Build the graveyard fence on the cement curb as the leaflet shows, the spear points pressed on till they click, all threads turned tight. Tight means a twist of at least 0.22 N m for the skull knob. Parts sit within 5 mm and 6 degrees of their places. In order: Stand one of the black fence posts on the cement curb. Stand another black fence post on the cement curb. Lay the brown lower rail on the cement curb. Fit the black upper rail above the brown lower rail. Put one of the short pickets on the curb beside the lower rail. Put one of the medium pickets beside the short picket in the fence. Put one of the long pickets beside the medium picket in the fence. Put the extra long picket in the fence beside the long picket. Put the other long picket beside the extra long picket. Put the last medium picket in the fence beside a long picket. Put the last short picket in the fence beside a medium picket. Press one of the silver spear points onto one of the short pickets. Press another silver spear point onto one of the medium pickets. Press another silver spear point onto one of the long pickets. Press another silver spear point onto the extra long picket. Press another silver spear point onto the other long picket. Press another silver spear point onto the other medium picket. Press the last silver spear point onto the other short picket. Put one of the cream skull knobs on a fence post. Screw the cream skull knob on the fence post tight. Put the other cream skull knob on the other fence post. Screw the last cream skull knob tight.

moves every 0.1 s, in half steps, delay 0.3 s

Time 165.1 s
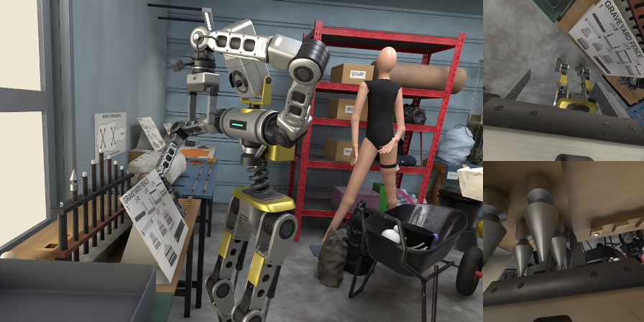C510 R440633594558582503496499600021e424535639 L472513465500600500445500584110e538471441

R500442500500502500500
R500426500
R498414496500506498500
R497404490500512498500
R493400482500516498500
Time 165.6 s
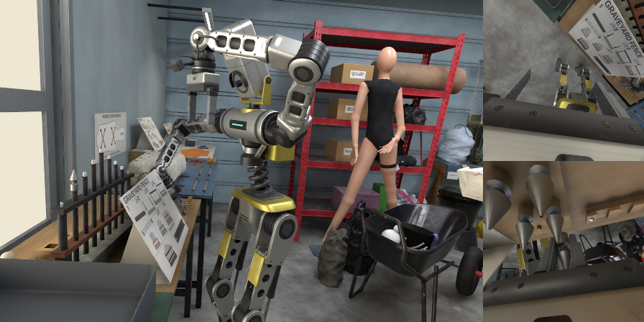C510 R441623594557582502497500600021e426531643 L472513465500600500445500584110e538471441

R489400475500518498500
R486402467500518498500
R480406459500520500500
R477410451500522498500
R475412444500522498500
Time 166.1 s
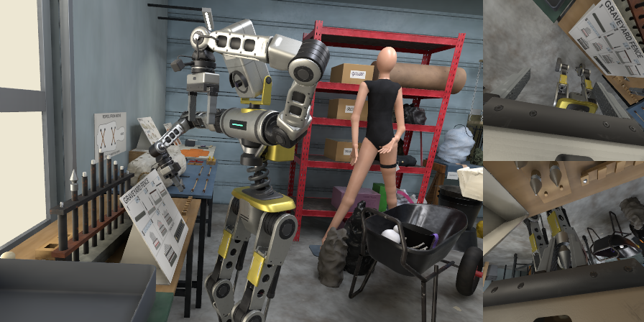C510 R438597590557582494510500599021e433521651 L472513465500600500445500584110e538471441

R472416438500524498500
R470422434500524498500
R468426432498524500500
R464430428498526500500
R463434424500526498500e456492457
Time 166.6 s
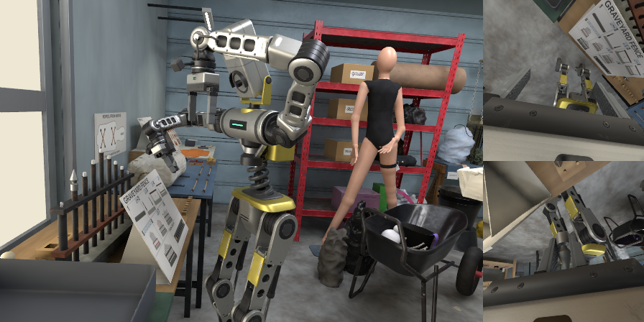C510 R432573575555582483531499595021e432519650 L472513465500600500445500584110e538471441

R463438422500526500500e455488451
R461442419500526500500e457488449
R459446417498528500500
R457448415498528500500
R457452415500528500500
